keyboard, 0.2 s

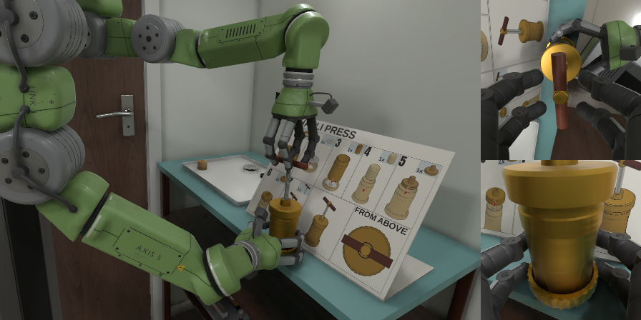R 113 381 667, 54 18 82, 83 0 -55, 52, tips 18 -32 146, 18 35 146, -18 42 146, -18 -39 146. L 114 199 666, 0 100 0, -74 0 -67, 33, tips 18 24 146, 18 -25 146, -18 -23 146, -18 25 146. Base. Camera 411, 2 29 96, 100 -5 0

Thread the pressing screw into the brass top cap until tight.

R> x15 thumb 1 0 0 index -2 0 -1 middle -2 0 0 ring -2 0 0 L> index 0 2 -1
